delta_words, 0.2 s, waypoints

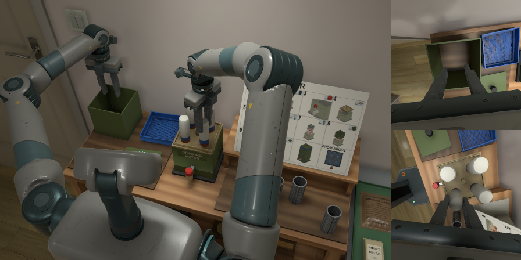R -10 920 903, -1 100 1, 64 0 77, 35. L -378 977 1160, 0 100 0, 96 0 -29, 46. Base. Camera 1175, -3 72 69, 100 4 0

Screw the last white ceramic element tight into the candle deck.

R down 2 tipnear 1 ccw 3 open 15 L right 0 B500500500
